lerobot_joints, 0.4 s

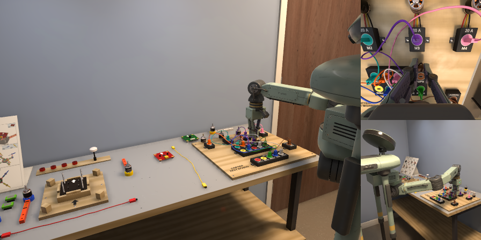R joints 58 101 -85 85 -80 96 -152, 776 -149 56, 0 0 -100, -1 -100 0, 13. Torso joints 592. Base. Camera -169 634 539, 88 -35 -31, -39 -92 -5
{"j1.pos": 58.2, "j2.pos": 100.9, "j3.pos": -85.4, "j4.pos": 84.6, "j5.pos": -79.5, "j6.pos": 95.5, "j7.pos": -152.3, "grip.pos": 11, "t1.pos": 592.0, "forward.pos": 0.0, "left.pos": 0.0, "turn_left.pos": 0.0}

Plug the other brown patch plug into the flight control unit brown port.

{"j1.pos": 58.6, "j2.pos": 102.2, "j3.pos": -84.2, "j4.pos": 84.6, "j5.pos": -78.3, "j6.pos": 96.8, "j7.pos": -152.3, "grip.pos": 6, "t1.pos": 592.0, "forward.pos": 0.1, "left.pos": 0.1, "turn_left.pos": 0.0}
